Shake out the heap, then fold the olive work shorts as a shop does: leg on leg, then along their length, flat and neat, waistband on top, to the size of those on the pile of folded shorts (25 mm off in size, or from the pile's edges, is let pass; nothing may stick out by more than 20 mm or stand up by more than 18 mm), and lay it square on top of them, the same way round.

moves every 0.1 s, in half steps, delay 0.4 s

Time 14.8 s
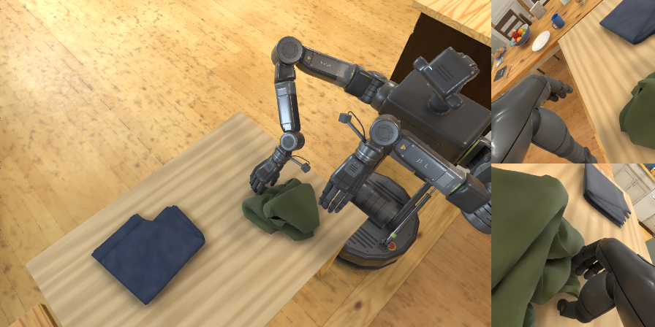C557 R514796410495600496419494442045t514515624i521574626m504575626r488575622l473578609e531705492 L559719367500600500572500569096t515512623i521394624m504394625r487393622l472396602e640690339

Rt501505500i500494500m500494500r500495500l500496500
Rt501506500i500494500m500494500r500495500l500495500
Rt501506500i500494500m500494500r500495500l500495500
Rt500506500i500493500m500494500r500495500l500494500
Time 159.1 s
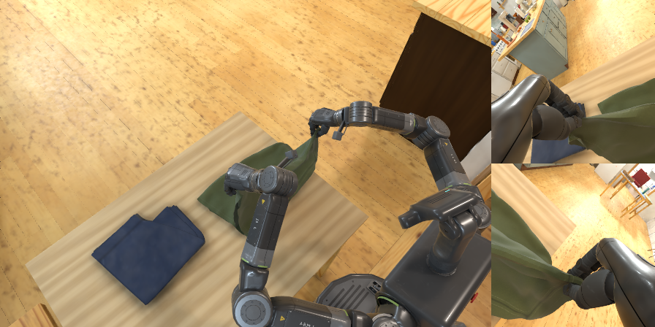C557 R559761447491599506420490559000t514538624i521549625m505548625r487547622l472549609e655746435 L491730376488599508580514442000t515456624i522448626m504449624r487453622l472451609e499724291

R509496492 L528490480501500502500
R509496492 L526494481501500502500e500492488
R509494492 L524498482e501488486
R509492492 L522500483e502486487
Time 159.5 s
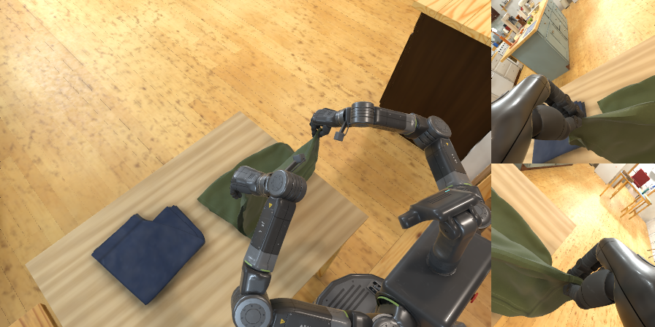C557 R560760446491599506420490559000t514538624i521549625m505548625r487547622l472549609e657746435 L496728373486599509580517442000t515456624i522448626m504449624r487453622l472451609e499724289

R509494492 L521502484e500492488
R508496493 L515502489e500496491
R506496494 L512500493e501496497
hold
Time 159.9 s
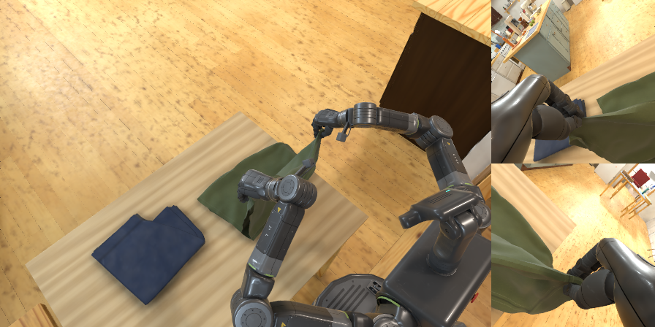C557 R562760445491599506420490559000t514538624i521549625m505548625r487547622l472549609e658745435 L501728369485598510580518442000t515456624i522448626m504449624r487453622l472451609e499722286

hold
L501500497
hold
hold
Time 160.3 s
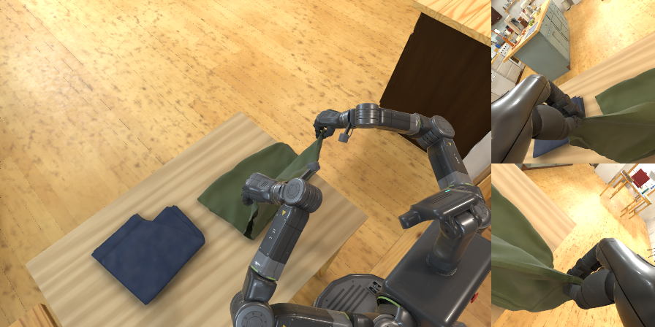C557 R563759444491599506420490559000t514538624i521549625m505548625r487547622l472549609e659745435 L503729368485598510580518443000t515456624i522448626m504449624r487453622l472451609e499721285

R501496497
hold
hold
hold
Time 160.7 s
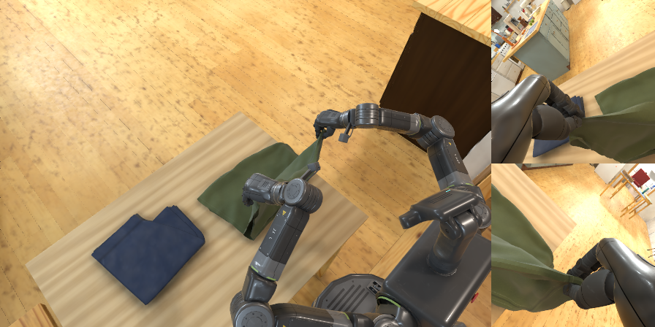C557 R563759444491599506420490559000t514538624i521549625m505548625r487547622l472549609e659745435 L503729368485598510580518442000t515456624i522448626m504449624r487453622l472451609e499721285

R498498501 L503504498
R497500502 L504510500
R493502504499500498500 L505518501499500498500
R491504505499502498500 L505522501
R491504505499502498500 L501524502498500497500
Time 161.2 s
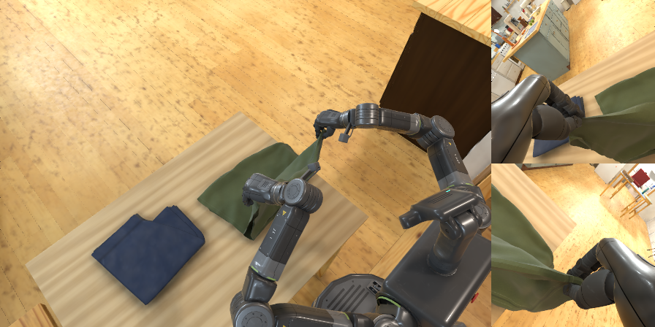C557 R563759444491599506420490559000t514538624i521549625m505548625r487547622l472549609e659745435 L503729368485598510580518442000t515456624i522448626m504449624r487453622l472451609e499721285

R492504507 L493522504
R491504508499500498500 L484518512498500497500
R490506506 L474518519
R490508506499502498500 L470520524498500497500
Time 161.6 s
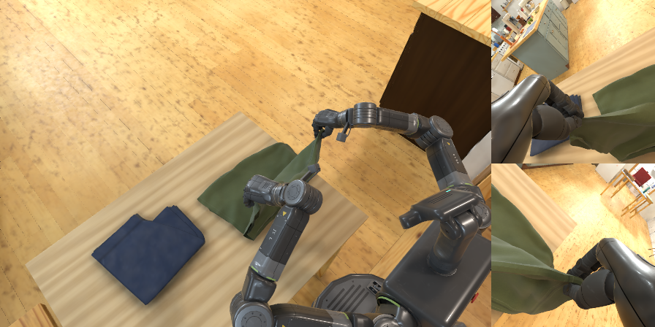C557 R561760445492600505421491560000t514538624i521549625m505548625r487547622l472549609e657745435 L504733368486599509580517442000t515456624i522448626m504449624r487453622l472451609e499723285

R491508508499502498500 L470522524
R489506509498502497500 L472522523499500498500
R489506509 L472524520499500498500
R488508507498500497500 L474524519498498497500
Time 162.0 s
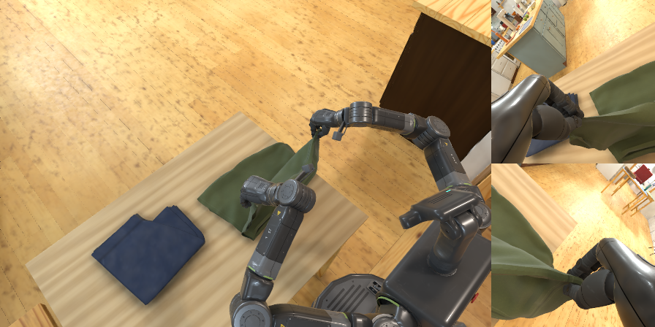C557 R559762447493600505421492560000t514538624i521549625m505548625r487547622l472549609e654746435 L500738371488599508580514442000t515456624i522448626m504449624r487453622l472451609e498726286

R489508509 L473528518498498497500
R489510509496502498500 L474528519498500497500e499508507
R489510509 L473530518
R489510509498502497500 L476528518499500498500
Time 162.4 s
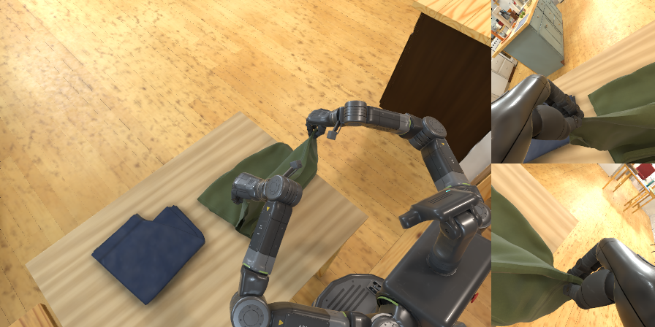C557 R556764449495600503421494561000t514538624i521549625m505548625r487547622l472549609e651746435 L494743376491599506581511442000t515456624i522448626m504449624r487453622l472451609e498729289

R487510510498500497500 L476530518498500497500
R487512510498500497500 L476530518
R489514509498502497500 L475530517499500498500
R490512506498502497500 L475530517499500498500
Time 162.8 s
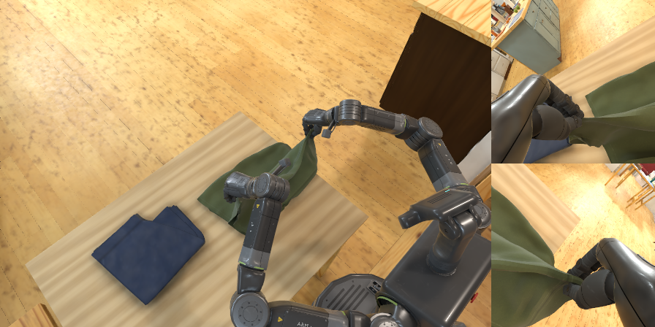C557 R554767451498600501422498562000t514538624i521549625m505548625r487547622l472549609e648747435 L488750381493600504581508442000t515456624i522448626m504448624r487453622l472451609e498731290

R490512506498500497500 L475530517498500497500
R491512508496500498500 L475528517
R491512508496502498500 L478530517498500497500
R491512508498502497500 L478530517
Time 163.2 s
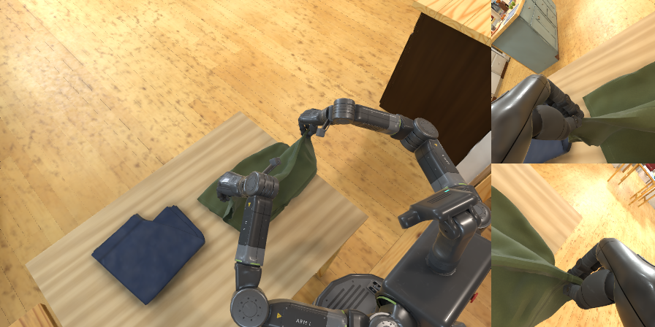C557 R551770453500600500422500563000t514538624i521549625m505548625r487547622l472549609e645747434 L483756384495600503581506442000t515456624i522448626m504448624r487453622l472451609e498734293

R491512508498500497500 L478530517499500498500
R490514506498500497500 L477530516497500499500
R490514506496502498500 L477528516498498497500
R491514508498502497500 L479528516498500497500
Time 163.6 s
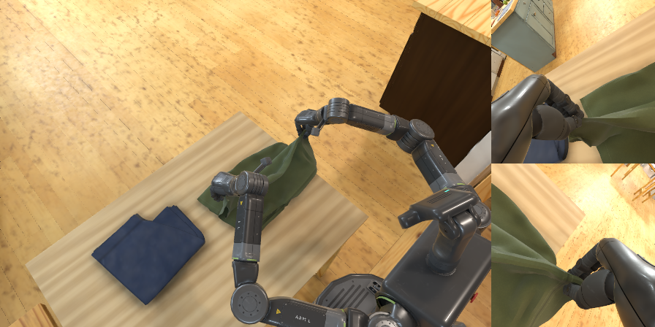C557 R549773455503600497423504563000t514538624i521549625m505548625r487547622l472549609e641748433 L478764389498600501581502441000t515456624i522448626m504448624r487453622l472451609e499737296

R492514507498500497500 L478530515
R491516505498500497500 L478530515499500498500
R492516507496502498500 L478528515498498497500
R492518507495502496500 L478528515
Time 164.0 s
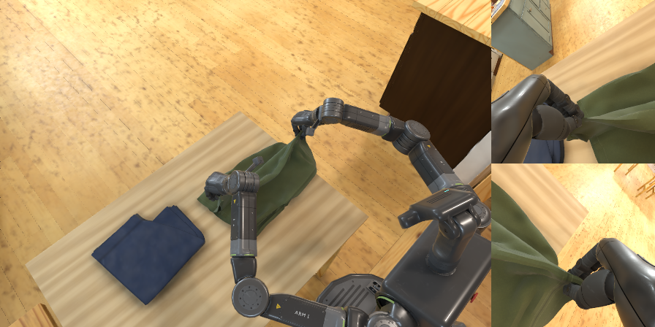C557 R547776456505600495423507564000t514538624i521549625m505548625r487547622l472549609e638749433 L473769392500600500581500442000t515456624i522448626m504448624r487453622l472451609e500740300

R491518505 L479530516496500498500
R491520505497500495500 L478530515496500498500e512504530
R492518507497502495500 L481528515498500497500
R492518507497502495500 L482526513498500497500
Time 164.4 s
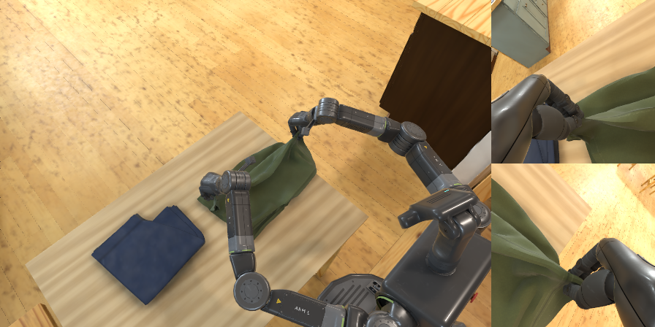C557 R545780458508599493424510564000t514538624i521549625m505548625r487547622l472549609e635749432 L469776395502600498581497442000t515456624i522448626m504448624r487453622l472451609e501742305

R493516504498502497500 L484526512
R493518504496500498500 L484524512498500497500
R495518503496500498500e482498492 L484524509
R495518503496500498500 L487524510498500497500
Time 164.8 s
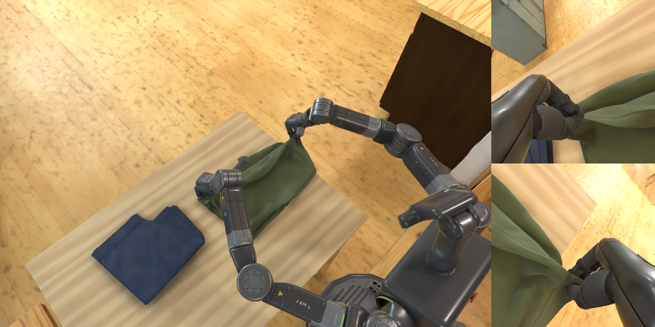C557 R543784459511599490425515564000t514538624i521549625m505548625r487547622l472549609e631750430 L464783398505600496581494442000t515456624i522448626m504448624r487453622l472451609e503743310

R495516503498500497500 L490522506
R497514502498500497500 L494516506498500497500
R498510501 L497510502
R500502500499500498500 L500502500
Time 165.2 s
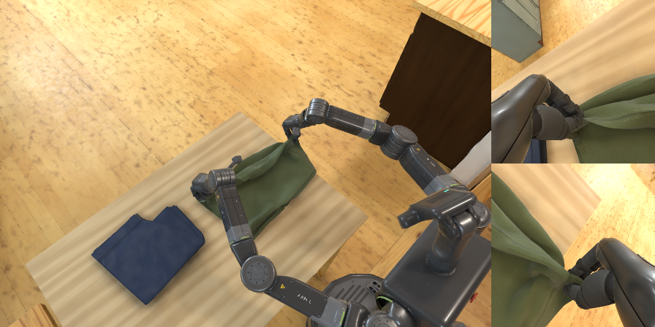C557 R541789460513598488425518564000t514538624i521549625m505548625r487547622l472549609e628750429 L461788401507600494581491442000t515456624i522448626m504448624r487453622l472451609e506744316

R502500499
hold
hold
hold
